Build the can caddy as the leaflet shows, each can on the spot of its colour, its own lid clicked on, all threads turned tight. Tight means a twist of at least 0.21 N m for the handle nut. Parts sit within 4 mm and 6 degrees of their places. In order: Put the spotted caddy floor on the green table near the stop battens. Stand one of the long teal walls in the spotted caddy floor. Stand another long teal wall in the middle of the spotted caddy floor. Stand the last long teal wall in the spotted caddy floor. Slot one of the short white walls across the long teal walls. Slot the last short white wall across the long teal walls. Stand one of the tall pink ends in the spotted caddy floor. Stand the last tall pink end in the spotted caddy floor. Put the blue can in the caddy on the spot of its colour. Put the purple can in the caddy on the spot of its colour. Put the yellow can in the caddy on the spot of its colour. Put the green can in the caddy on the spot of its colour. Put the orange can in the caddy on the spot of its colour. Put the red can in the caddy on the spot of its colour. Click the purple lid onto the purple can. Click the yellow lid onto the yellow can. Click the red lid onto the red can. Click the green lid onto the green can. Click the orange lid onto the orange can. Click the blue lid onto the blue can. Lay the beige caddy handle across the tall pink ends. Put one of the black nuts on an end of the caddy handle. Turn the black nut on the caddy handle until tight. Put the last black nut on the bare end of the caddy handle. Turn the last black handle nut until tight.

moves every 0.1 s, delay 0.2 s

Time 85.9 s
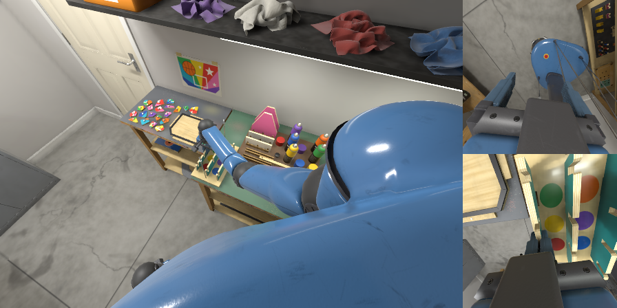C558 R463703380487599506590514459008e513634311 L433714237500600500587500550094e472632171 E472558

R501503500498500495500
R501503501497500493500
R500503502497500492500
R500504501497500493500
R500505501498500495500
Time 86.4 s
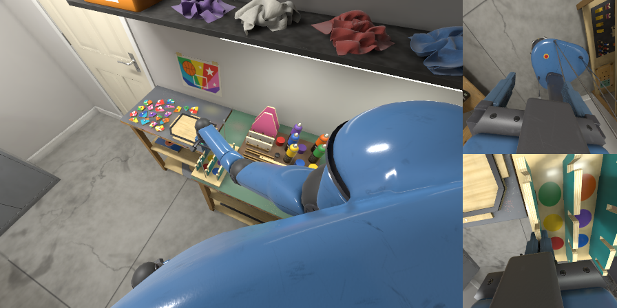C558 R463703381494600503591507458008e510631313 L433714237500600500587500550094e472632171 E472558

R500507501
R501509501
R501510501
hold
hold
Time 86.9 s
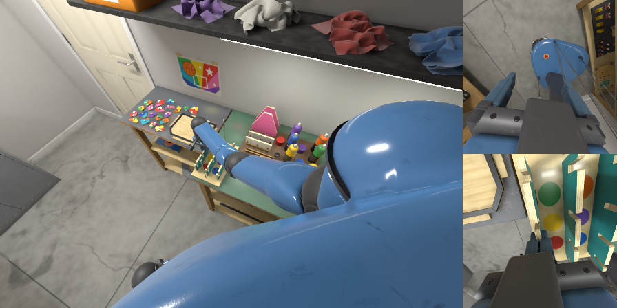C558 R462703382499600500591501458008e506626318 L433714237500600500587500550094e472632172 E472558

R501505501
R502502500
R502500500501500501500
R502498499502500504500
R502496498503500506500
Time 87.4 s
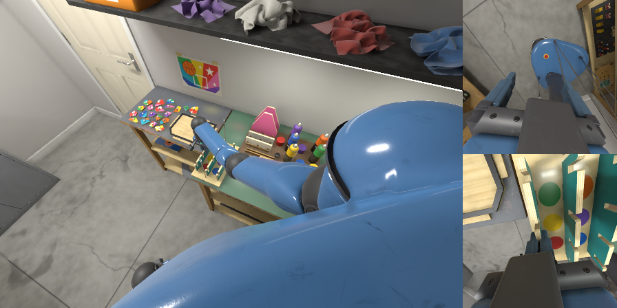C558 R462702381499600500591501458008e507627316 L434714237500600500587500550094e472632170 E472558

R502495497503500507500
R502495497503500506500
R501496499502500504500
R500498500
R500500500500500501500
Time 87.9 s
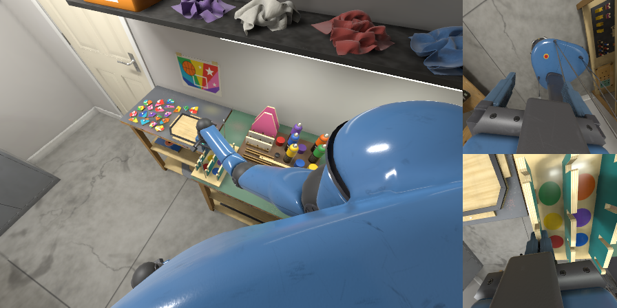C558 R463700380489599505590513458008e512633310 L433714237500600500587500550094e472632171 E472558

hold
hold
hold
R500501500
R500504500
R500506500
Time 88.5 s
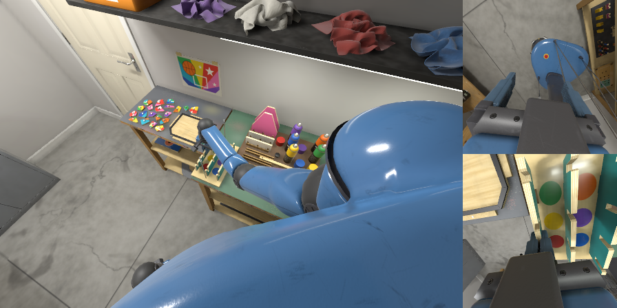C558 R463700380487599506590514458008e513634309 L433714237500600500587500550094e472632170 E472558

R500505500
R500503501
R501501501
R501501501
R501501502
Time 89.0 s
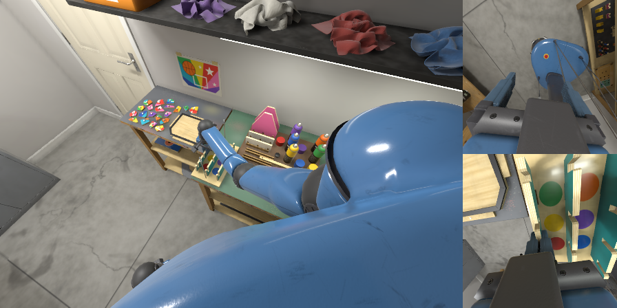C558 R463703380487599506590514458008e513634310 L433714236500600500587500550094e472632170 E472558

R501501502499500498500
R501501500499500496500
R501501500498500495500
R499502500497500493500
R498502500497500493500
